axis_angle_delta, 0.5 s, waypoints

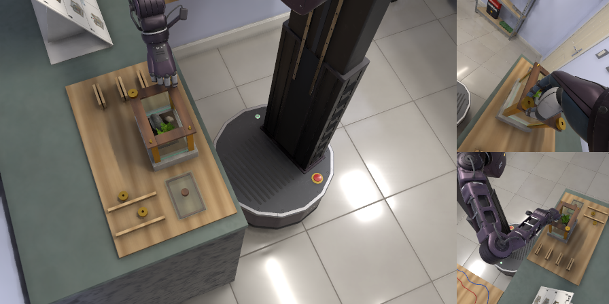R 364 -116 1040, -1 0 -100, 42 91 0, 9, tips 5 24 104, 19 53 106, 6 37 60, -8 35 54, -18 33 49. Base. Camera 697 476 2066, -28 -31 -91, -77 64 2

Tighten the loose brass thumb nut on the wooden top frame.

position: 0.0 0.0 0.0; gripper: 1.5; thumb: 0.7 -0.6 0.0; index: -0.6 0.5 0.0; middle: 0.0 0.0 -0.1; ring: 0.0 0.0 0.0; little: 0.0 0.0 0.0
base: 0.0 0.0 0.0
